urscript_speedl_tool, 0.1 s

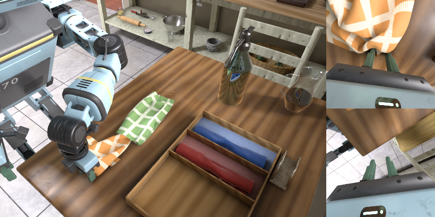R -435 604 355, 0 100 -1, 57 -1 -82, 30. L -239 673 385, 0 100 0, 80 0 -60, 31. Base. Camera 1446, 0 71 71, 100 0 0

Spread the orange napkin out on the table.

speedl(in_tool([0.000, 0.000, 0.000, 0.00, 0.00, 0.00]), a=5) # right
rq_move(186) # right
speedl(in_tool([0.000, 0.000, 0.000, 0.00, 0.00, 0.00]), a=5) # left
rq_move(184) # left
set_base([0.000, 0.000, 0.00])
